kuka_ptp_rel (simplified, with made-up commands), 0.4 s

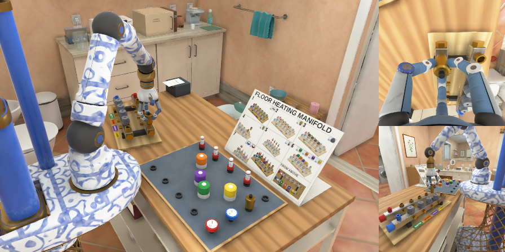R joints -35 27 5 108 -2 45 -96, 400 276 124, -1 1 -100, -73 68 1, 26, tips 0 -21 146, 18 10 146, -18 11 146. Torso joints 592. Base. Camera -97 -818 801, 47 71 -52, 84 -54 1

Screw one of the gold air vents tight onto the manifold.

PTP_REL {A1 -9.88, A2 0.36, A3 -11.91, A4 -0.15, A5 7.32, A6 0.37, A7 39.75}
GRIP(11.1)
SET_index({index_x 0.0, index_y 1.3, index_z -0.8})
SET_middle({middle_x -1.3, middle_y -1.4, middle_z 0.4})
